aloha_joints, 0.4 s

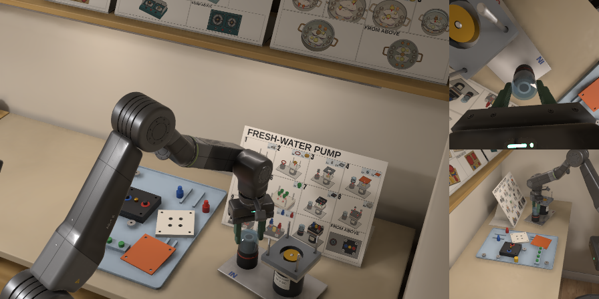R joints 31 49 71 0 60 119, 525 -354 105, 0 0 -100, -50 87 0, 52. Torso joints 532. Base. Camera -711 -540 1219, 81 17 -56, 23 -97 4
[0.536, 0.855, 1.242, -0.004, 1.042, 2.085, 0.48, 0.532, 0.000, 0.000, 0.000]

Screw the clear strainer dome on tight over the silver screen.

[0.536, 0.855, 1.238, -0.004, 1.048, 2.204, 0.32, 0.532, 0.000, 0.000, 0.000]
